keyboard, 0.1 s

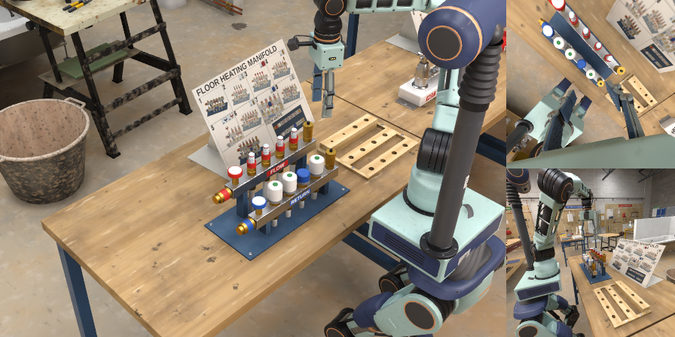R 179 918 1439, 0 100 -1, -24 1 97, 70. Base. Camera 1253, 0 62 78, 100 0 0

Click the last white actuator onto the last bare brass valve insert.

esc
